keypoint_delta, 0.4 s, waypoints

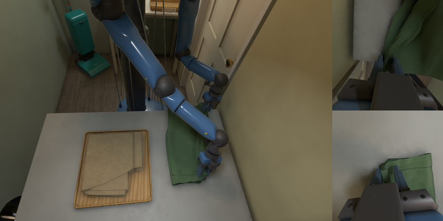R 273 886 255, -11 91 -39, -98 -17 -13, 34. L 341 898 646, -9 98 -15, -99 -11 -13, 26. Base. Camera 937, 9 82 56, 99 -10 0

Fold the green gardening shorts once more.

R500497500502501500502502500 L500497501501501499501501499 B500500500
